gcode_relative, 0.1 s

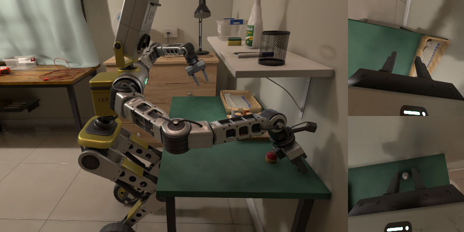R 653 -402 738, 58 1 -82, 2 -100 0, 32. L 408 294 830, 42 -3 -91, 90 -6 42, 49. Base. Camera 246 -1012 1212, -1 91 -42, 100 0 -3

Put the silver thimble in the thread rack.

T1 G91 G1 X0.0 Y0.0 Z0.0 A0.0 B0.0 C0.0 S27.8
